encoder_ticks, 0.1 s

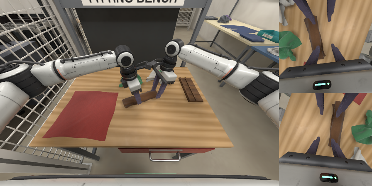R joints 79 27 -76 80 87 -92 -58, 515 -98 952, -6 17 -98, 94 34 0, 50. L joints 83 20 -84 92 83 -83 0, 476 11 952, 6 -17 -98, -94 -33 0, 51. Torso joints 402. Base. Head 0 49. Camera 148 0 1368, 66 0 -75, 0 -100 0
2944,2351,1183,2962,3041,1007,1393,50,2990,2281,1090,3094,2997,1099,2052,51,402,0,0,2048,2048,2602

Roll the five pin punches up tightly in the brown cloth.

2937,2308,1183,2890,3039,1021,1362,61,2974,2270,1094,3039,2989,1124,2006,61,402,0,0,2048,2048,2601
